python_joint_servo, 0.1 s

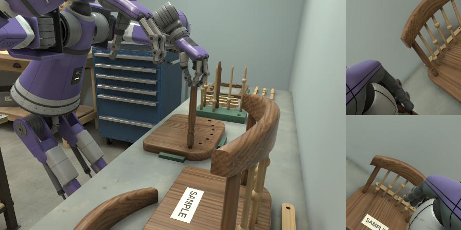R joints 116 75 -57 111 -101 90 -146, 487 -337 368, 0 0 -100, 100 -1 0, 96, tips 15 -12 123, 21 106 124, 4 106 125, -13 107 122. L joints 108 11 -70 96 45 -92 59, 550 -82 261, 7 2 -100, -96 27 -6, 5, tips 15 -35 124, 24 -52 125, 6 -58 125, -10 -38 59. Torso joints 418. Base. Camera 761 -858 448, -31 88 -35, 94 34 2
right.servo_j([2.025, 1.303, -0.993, 1.945, -1.760, 1.568, -2.541])
right.gripper.move(0.096)
right.move_thumb(0.015, -0.012, 0.123)
right.move_index(0.021, 0.106, 0.124)
right.move_middle(0.004, 0.106, 0.125)
right.move_ring(-0.013, 0.107, 0.122)
left.servo_j([1.879, 0.187, -1.219, 1.684, 0.779, -1.609, 1.033])
left.gripper.move(0.005)
left.move_thumb(0.015, -0.035, 0.124)
left.move_index(0.024, -0.052, 0.125)
left.move_middle(0.006, -0.058, 0.125)
left.move_ring(-0.010, -0.038, 0.059)
torso.move(0.418)
base.move(0.000, 0.000, 0.000)

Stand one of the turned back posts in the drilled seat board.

left.servo_j([1.860, 0.190, -1.230, 1.691, 0.760, -1.598, 1.041])
left.gripper.move(0.000)
left.move_thumb(0.014, -0.044, 0.121)
left.move_index(0.023, -0.051, 0.125)
left.move_middle(0.006, -0.054, 0.124)
left.move_ring(-0.010, -0.039, 0.059)
